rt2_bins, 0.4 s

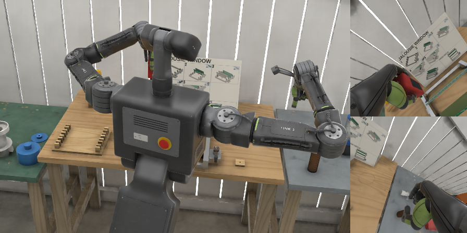R 420 -393 301, 0 0 -100, 100 -1 0, 10, tips 18 29 106, 18 65 108, 6 43 74, -10 40 66, -21 39 60. L 492 239 311, -1 0 -100, -99 -13 1, 36, tips 16 -22 124, 21 -73 125, 5 -73 125, -13 -67 121, -27 -69 109. Base. Camera -1128 -482 1134, 80 30 -52, 37 -93 3

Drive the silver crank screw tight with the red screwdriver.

0 128 128 128 128 128 128 231 128 128 128 128 128 128 128 128 128 128 128 128 128 128 128 101 58 128 127 128 110 199 127 128 128 128 128 128 128 128 128 128 128 128 128 128 128 128 128 128
